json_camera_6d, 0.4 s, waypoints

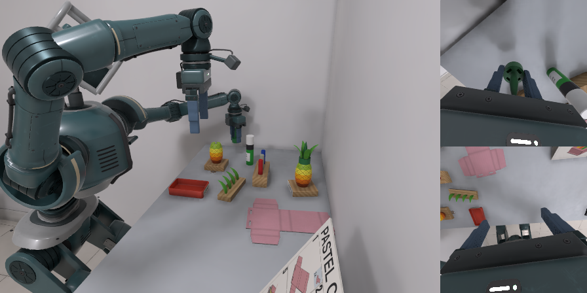R -48 -62 669, 3 93 35, -11 36 -93, 110. L 77 -37 1371, 5 93 36, 51 29 -81, 39. Base. Camera 535, -3 -94 -35
{"right": {"position": [-0.048, -0.062, 0.669], "rotation": [0.993, 0.013, -0.115, -0.112, 0.355, -0.928], "gripper": 0.110}, "left": {"position": [0.077, -0.037, 1.371], "rotation": [0.859, -0.226, 0.459, 0.509, 0.286, -0.812], "gripper": 0.039}, "base": [0.000, 0.000, 0.000]}

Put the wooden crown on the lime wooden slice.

{"right": {"position": [-0.048, -0.062, 0.669], "rotation": [0.993, 0.013, -0.115, -0.112, 0.355, -0.928], "gripper": 0.110}, "left": {"position": [0.045, -0.059, 1.320], "rotation": [0.458, -0.334, 0.824, 0.888, 0.124, -0.444], "gripper": 0.031}, "base": [0.000, 0.000, 0.000]}
